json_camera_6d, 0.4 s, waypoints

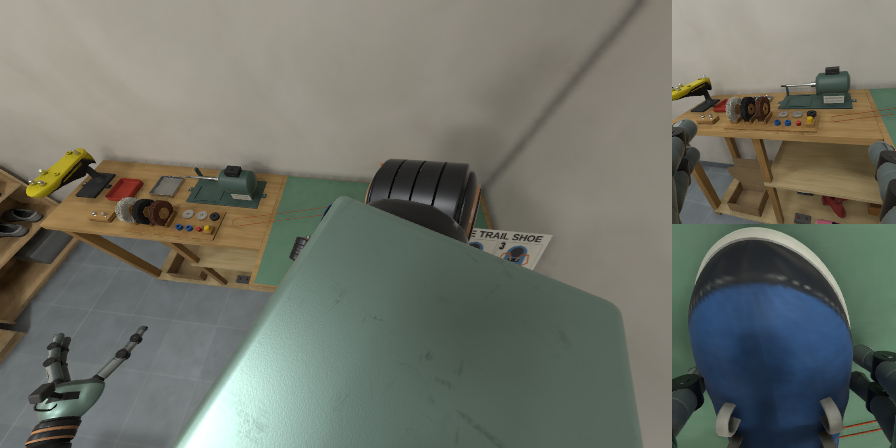R -67 119 896, 12 17 98, -95 -26 16, 106, tips 0 -65 146, 12 59 147, -12 57 147. L -538 260 515, -20 -71 68, 97 -2 26, 126, tips 0 75 145, 12 -74 147, -12 -74 147. Base. Head -62 57. Camera 1649, 0 -54 -84
{"right": {"position": [-0.067, 0.119, 0.896], "rotation": [-0.281, 0.951, -0.130, -0.952, -0.259, 0.164], "gripper": 0.106, "thumb": [0.000, -0.065, 0.146], "index": [0.012, 0.059, 0.147], "middle": [-0.012, 0.057, 0.147]}, "left": {"position": [-0.538, 0.260, 0.515], "rotation": [0.168, -0.709, -0.685, 0.966, -0.020, 0.257], "gripper": 0.126, "thumb": [0.000, 0.075, 0.145], "index": [0.012, -0.074, 0.147], "middle": [-0.012, -0.074, 0.147]}, "base": [0.000, 0.000, 0.000], "head": [-1.089, 0.998]}

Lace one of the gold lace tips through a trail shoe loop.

{"right": {"position": [-0.067, 0.119, 0.897], "rotation": [-0.281, 0.951, -0.130, -0.952, -0.258, 0.165], "gripper": 0.116, "thumb": [0.000, -0.067, 0.146], "index": [0.012, 0.066, 0.147], "middle": [-0.012, 0.066, 0.147]}, "left": {"position": [-0.538, 0.260, 0.515], "rotation": [0.168, -0.709, -0.685, 0.966, -0.019, 0.257], "gripper": 0.126, "thumb": [0.000, 0.075, 0.145], "index": [0.012, -0.074, 0.147], "middle": [-0.012, -0.074, 0.147]}, "base": [0.000, 0.000, 0.000], "head": [-1.087, 0.999]}
